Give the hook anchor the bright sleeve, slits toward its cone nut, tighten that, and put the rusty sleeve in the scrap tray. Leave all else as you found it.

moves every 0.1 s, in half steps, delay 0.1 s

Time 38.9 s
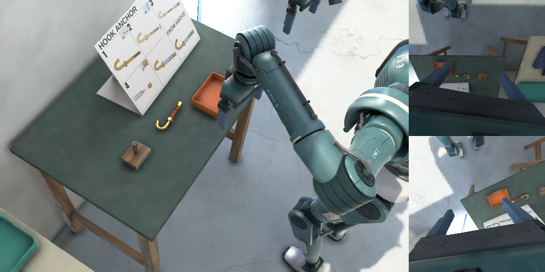C559 R579714479499600500431500428110e638687517 L532704392499600501431500428110e570666329

hold
hold
hold
B501502501
B503506502
B505510504
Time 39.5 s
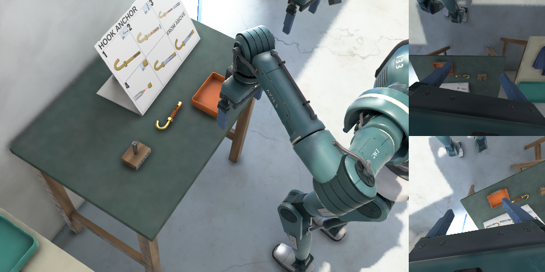C559 R579714479499600500431500428110e638687517 L532704392499600501431500428110e570666329

B507514505
B509518506
B510521507
B512525509
B513528510
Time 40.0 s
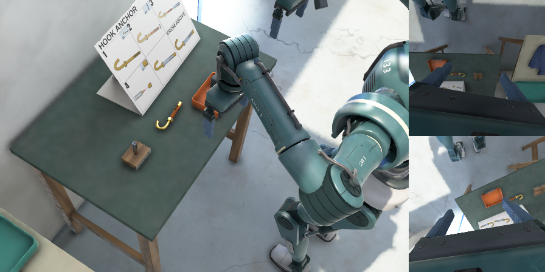C559 R566714472499600500433500426110e624687512 L522704384499600501433500426110e561666322

B514530511
B515532512
B517535513
B518537513
B518538514
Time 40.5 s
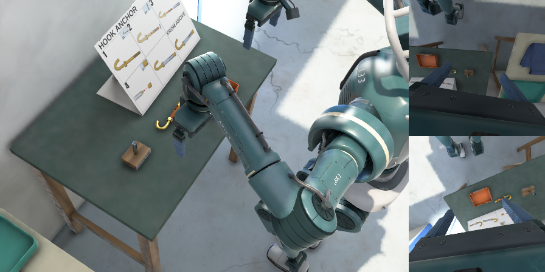C559 R548714462499600500436500423110e606687505 L507704372499600501436500423110e550666313

B518539514
B519539514
B519539514
B519539514
B518539514
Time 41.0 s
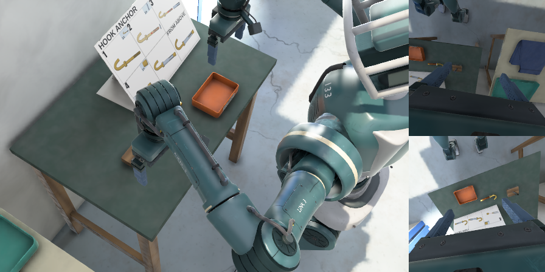C559 R521714446499600500440500420110e575687491 L486704354499600501440500420110e531666296

B518538514
B517535513
B516533512
B515531511
B514529510
